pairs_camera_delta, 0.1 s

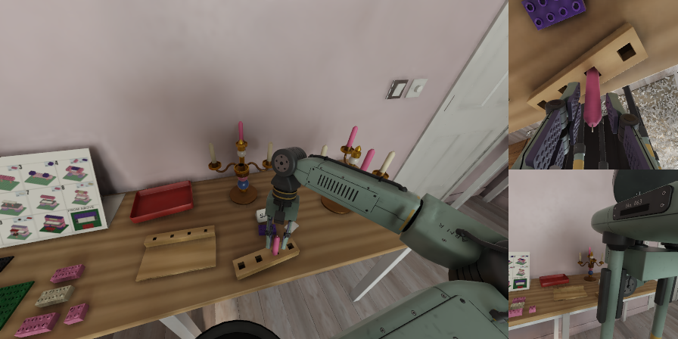R 67 210 503, -8 94 32, 96 16 -23, 30. Base. Camera 561, 0 -80 -59

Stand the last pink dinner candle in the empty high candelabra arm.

position x=+0 y=+0 z=+0 rotation rx=+0.0 ry=+0.0 rz=-0.1 grip=-18
